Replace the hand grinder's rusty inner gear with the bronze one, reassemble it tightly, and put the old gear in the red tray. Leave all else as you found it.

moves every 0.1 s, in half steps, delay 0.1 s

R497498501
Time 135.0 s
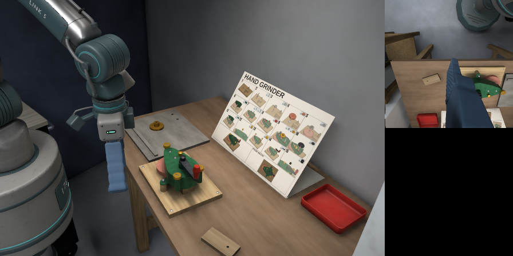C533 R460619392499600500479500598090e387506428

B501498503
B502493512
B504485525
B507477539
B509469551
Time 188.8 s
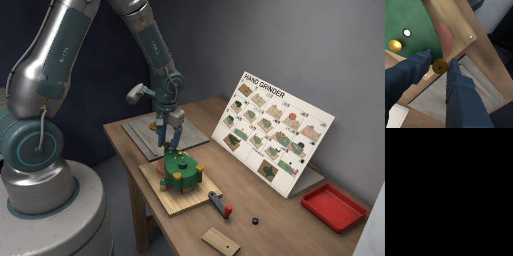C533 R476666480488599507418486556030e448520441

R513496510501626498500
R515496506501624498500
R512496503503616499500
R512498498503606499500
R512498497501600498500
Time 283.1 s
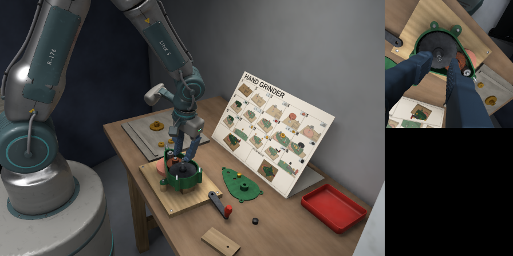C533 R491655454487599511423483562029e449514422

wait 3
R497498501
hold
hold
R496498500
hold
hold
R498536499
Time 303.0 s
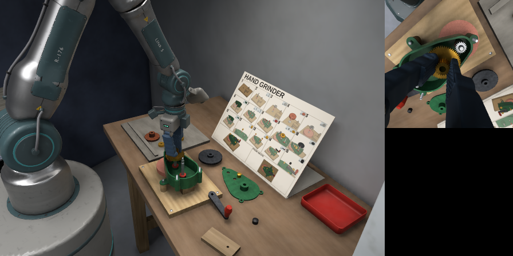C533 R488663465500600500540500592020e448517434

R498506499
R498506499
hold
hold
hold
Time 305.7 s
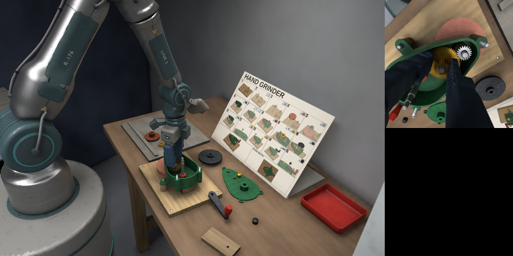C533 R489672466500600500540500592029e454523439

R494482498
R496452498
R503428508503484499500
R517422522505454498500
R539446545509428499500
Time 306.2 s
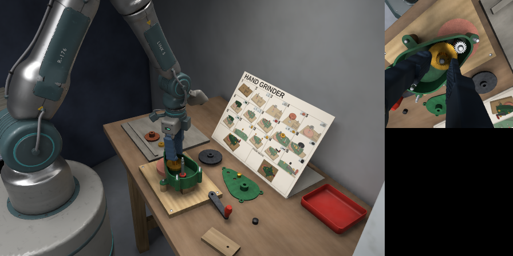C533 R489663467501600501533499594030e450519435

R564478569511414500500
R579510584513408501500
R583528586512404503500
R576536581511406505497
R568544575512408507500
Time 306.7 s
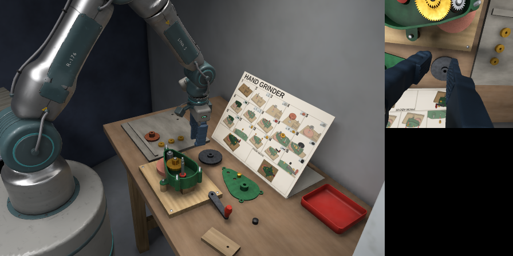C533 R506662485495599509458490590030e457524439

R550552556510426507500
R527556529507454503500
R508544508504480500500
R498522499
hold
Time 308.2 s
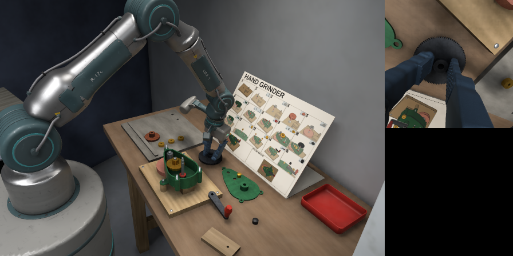C533 R516686494487599511424483562026e476548451

R498504499500500500503
R498504499500500500490
R498504499500500500490
R498504499500498500482
hold
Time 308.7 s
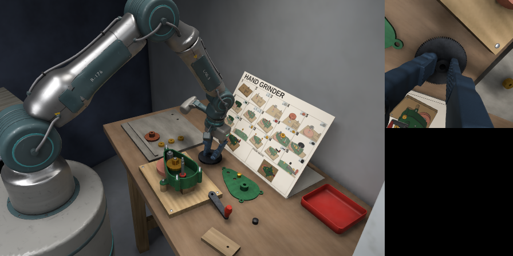C533 R516687494487599510424483563022e476549451

hold
hold
R496486498
R496464498
R498430499
R495406496
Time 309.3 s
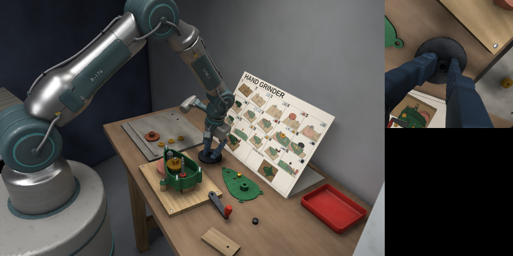C533 R516685494487599511423483562021e475547451

R488400482
R478410465
R469424445
R464434432
R459442424
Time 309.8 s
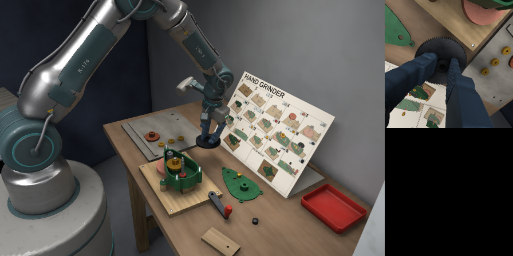C533 R512664488487599511423483562021e465532442

R458448421
R456454420
R456458420
R462466431
R472474449
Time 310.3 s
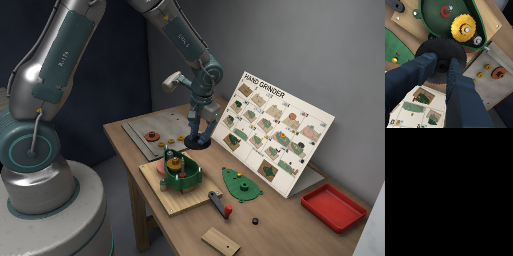C533 R502652469487599511423483562021e454518428

R485484474
R493492491
hold
hold
hold
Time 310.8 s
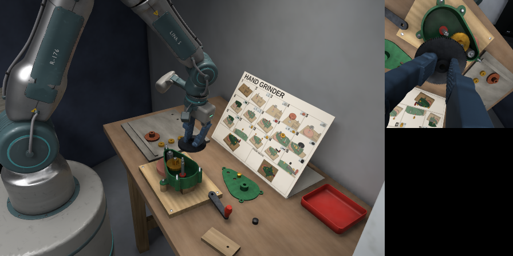C533 R499649462487599511423483562021e450515424

R484502487497502488500
R471508472492502473500
R460510466489502465500
R461506468491502466500
R470506474492502473500
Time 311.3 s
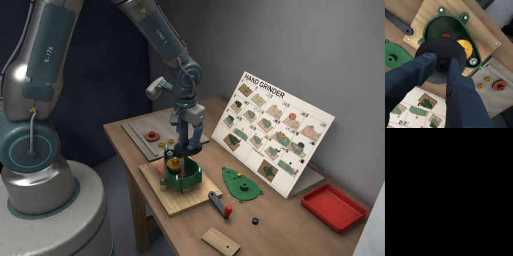C533 R494651458501600506423497563021e443512423

R477504482495502481500
R487506490497500488500
R493510495500500496500
R496508500
R496504500
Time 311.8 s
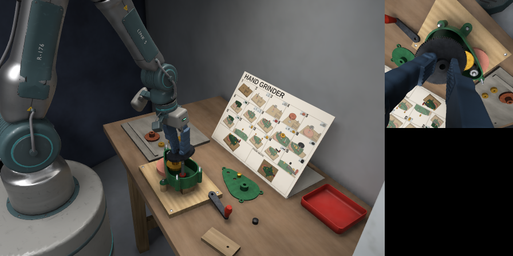C533 R490654454517599502424512564021e437510423

R494502499
R494504498
R496506498
R498506499499500502500
R501504498502500510500
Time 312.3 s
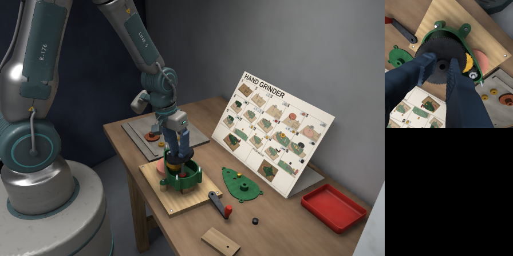C533 R489656454516599502424511564021e439511424

R503498497505498519500
R504494495508498527500
R506492496508498527500
R503494499506498518500
hold
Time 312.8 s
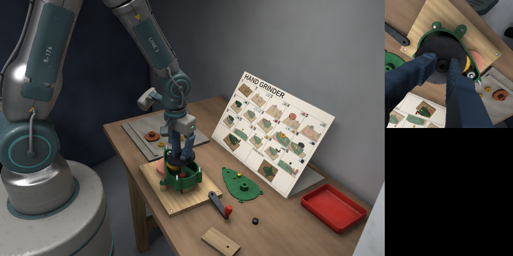C533 R490657454499600507423495563021e445513423

hold
hold
hold
hold
R502504496502500510500
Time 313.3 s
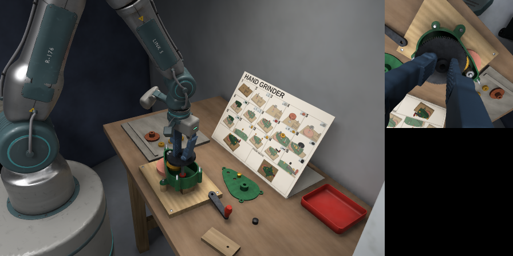C533 R491656454496600508422492563021e446513423

R502512496507500520500
R503520497506500518500
R501524498
R496526498
R496526498
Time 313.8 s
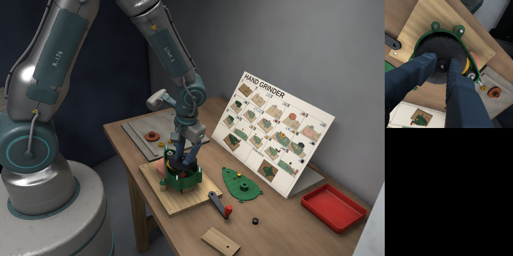C533 R492661453486598511424483562021e454517424

R499522497
R499516497
R496506498
hold
hold
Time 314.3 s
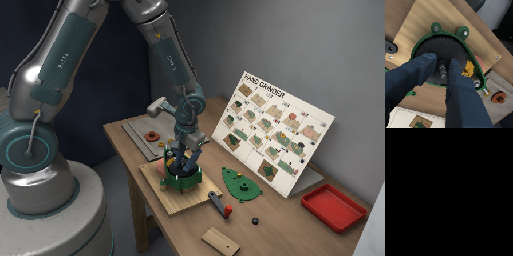C533 R491667453487599511424483562021e458520425

R498496499
hold
R498498499
R497504501
R497510501
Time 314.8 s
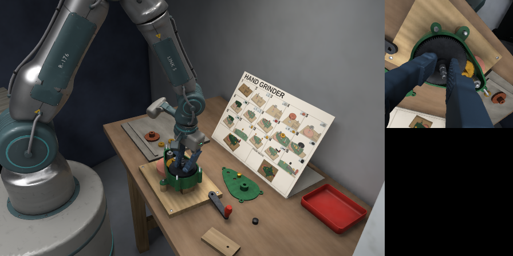C533 R491667453487599511424483562021e458520426

R497514501
R497508501
R496502500
hold
hold
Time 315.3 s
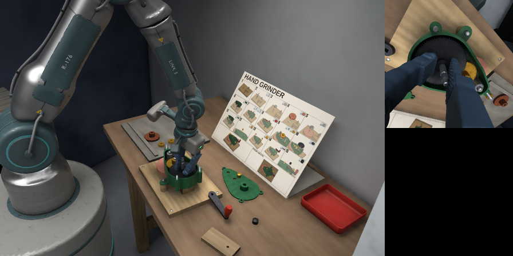C533 R491670453487599511424483562021e460522427

hold
R498498499500500500510
R498498499500500500507
hold
hold
R496496498
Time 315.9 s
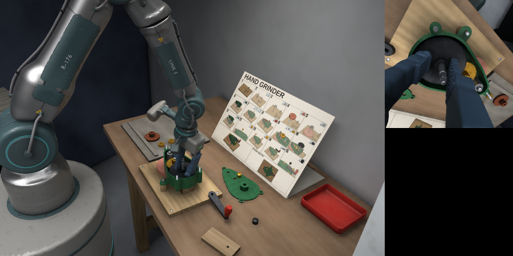C533 R491670453487599511424483562029e460522427

R496472500
R495446502
R495428502
R502430501500502500500
R534444502499516497500
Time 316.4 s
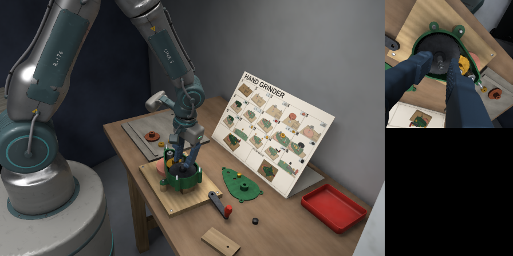C533 R491660454487599511424483562029e454517424

R575464504495532496504
R611486506492544494500
R630500506492548494506
R637506506492550492500
R637506504491550492500
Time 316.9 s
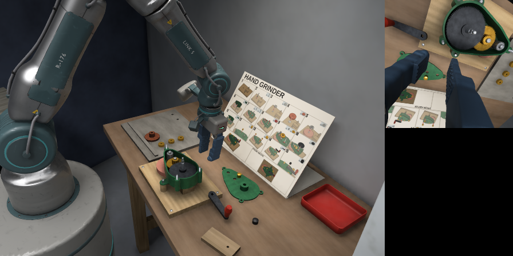C533 R514654455493599509446489584035e457519423

R635508505490550493500
R626516506490550493503
R588552503492540494500
R546588500493528495500
R512596498497516497500
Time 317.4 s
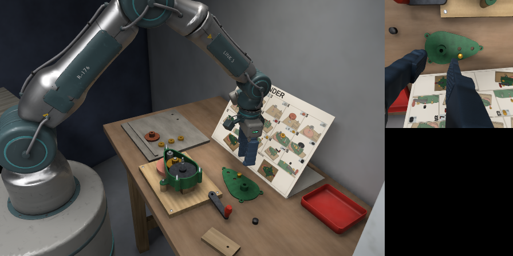C533 R543662455498600501483499598038e475533427

R502576501500510496500
R496542500499506497500
R496516500499502497500
hold
hold
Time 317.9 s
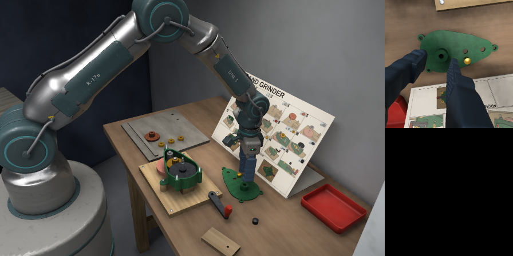C533 R544676456500600500490500599038e482543431

hold
R498532499
R498566499
R498574499
R500552500
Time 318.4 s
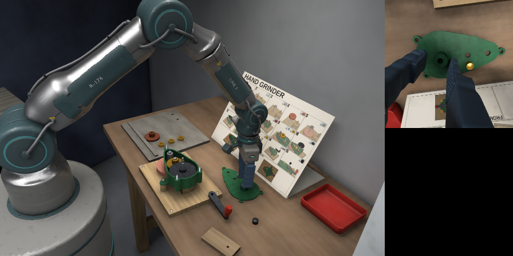C533 R544684456500600500489500599038e485546432

R497526497
R497514492
hold
hold
hold
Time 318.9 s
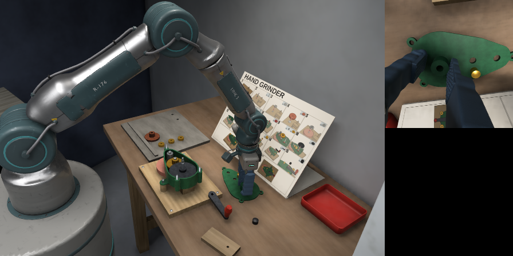C533 R545690455500600500489500599038e488551433

R496502498500500500473
hold
hold
hold
hold
hold
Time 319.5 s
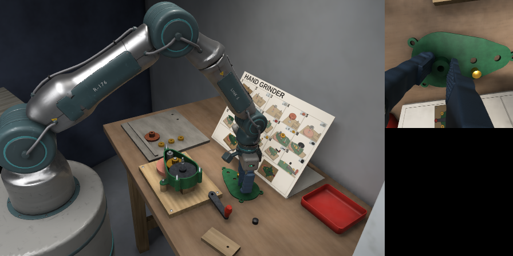C533 R545690455500600500490500599025e488551432

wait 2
R496488498
R496468498
R497426501
R497390501
R497370501
R494374499
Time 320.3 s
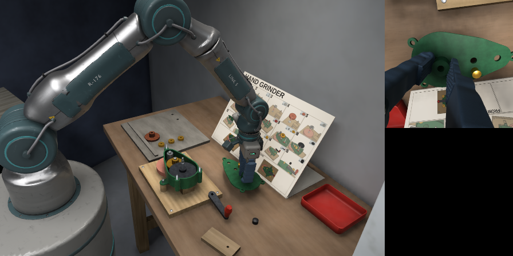C533 R544675455500600500489500599025e483544431

R471396501
R441422501
R408450502
R390468503
R380478505
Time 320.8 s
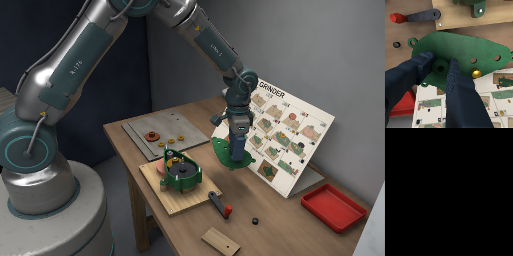C533 R532656455501600500490500599025e468528427

R383480504
R403482502
R428486502
R461490501
hold
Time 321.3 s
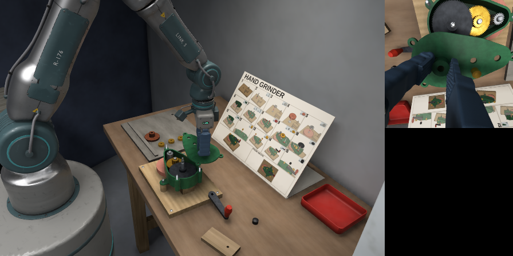C533 R508653456501600500489500599025e453517426

hold
hold
hold
R474496495511500505500
R453500493521500511500
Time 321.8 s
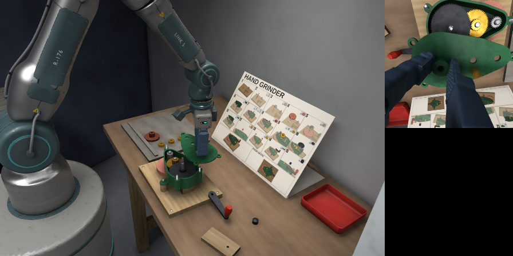C533 R508653456500600500489500599025e452517426

R439504489526500515500
R441504490526500515500
R452502495520502513500
R465500496516502509500
R479504498
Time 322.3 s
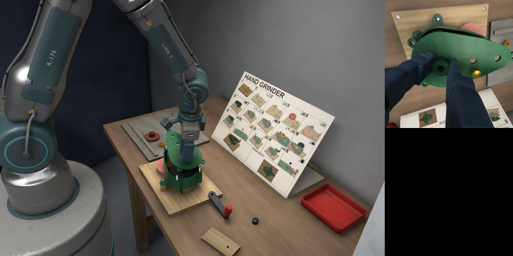C533 R495655454489597520492479597025e451514420

R490508498504500502500
R496508498
R499504497
R497502497
R496502498
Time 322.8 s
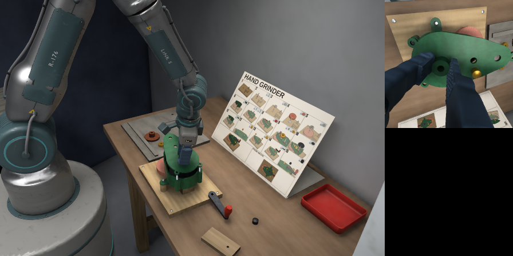C533 R494657454488597523492476597025e452515419

R498506499
R498508499
R498506499493500497500
R496504500484498491500
R495500502479498489500
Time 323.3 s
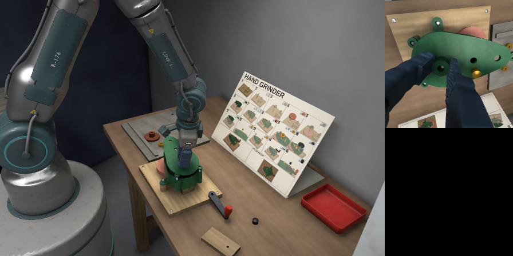C533 R494660454489598519492480598025e454516420

R495498502481498488500
R497496501488500493500
hold
hold
hold
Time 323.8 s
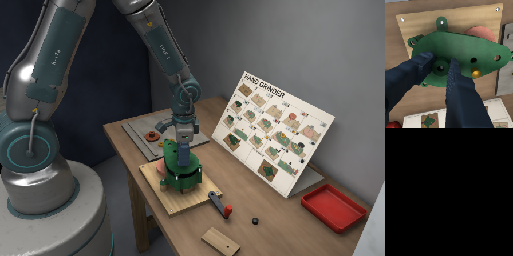C533 R493661454496600508490492599025e451516425

R496496500492500494500
R496498500484500491500
R495500502488500493500
R497500501
R498502499
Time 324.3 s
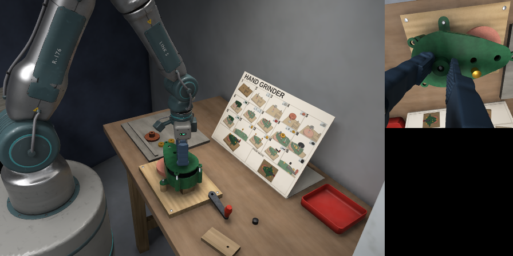C533 R493661454500600500490500599025e450516427

R498500499
R498502499
hold
R496498498
hold
